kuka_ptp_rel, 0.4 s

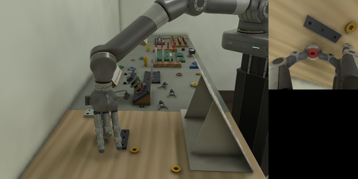R joints 3 76 -8 47 -8 63 -101, 813 -91 35, 7 -2 -100, 27 96 0, 30, tips 0 -28 158, 30 106 172, 0 24 160, -30 103 174. Torso joints 866. Base. Camera 1195 663 552, -53 -76 -38, -81 58 -3

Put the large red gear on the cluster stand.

PTP_REL {A1 1.28, A2 -13.38, A3 -1.61, A4 20.63, A5 3.32, A6 -8.31, A7 7.39}
GRIP(15.1)
